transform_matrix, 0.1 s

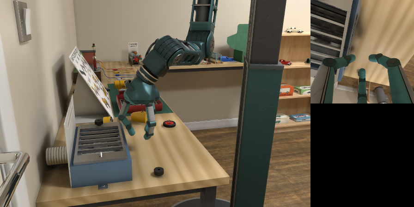R 232 352 86, 1 -1 -100, -97 -24 -1, 40, tips 0 -29 152, 24 14 152, -24 14 152. Base. Camera 20 1047 401, 23 -92 -30, -97 -24 0
matrix: 0.242 -0.970 0.010 0.232 -0.970 -0.242 -0.007 0.352 0.009 -0.008 -1.000 0.086; gripper: 0.040; thumb: 0.000 -0.029 0.152; index: 0.024 0.014 0.152; middle: -0.024 0.014 0.152
base: 0.000 0.000 0.000

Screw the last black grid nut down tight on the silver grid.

matrix: 0.567 -0.824 0.005 0.180 -0.824 -0.566 0.007 0.368 -0.003 -0.009 -1.000 0.065; index: 0.025 0.015 0.152; middle: -0.024 0.014 0.153
